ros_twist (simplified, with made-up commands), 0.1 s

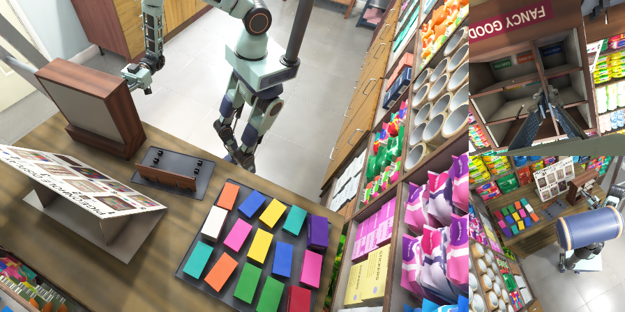R 631 -3 1031, 80 60 0, -60 80 0, 4. Base. Camera 640 775 1656, -35 -46 -82, -85 52 7

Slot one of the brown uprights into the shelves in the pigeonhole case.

twist: {linear: {x: 0.000, y: 0.003, z: 0.000}, angular: {x: 0.00, y: 0.00, z: 0.00}}
gripper: {position: 0.000}
cmd_vel: {linear: {x: 0.000, y: 0.000}, angular: {z: 0.00}}
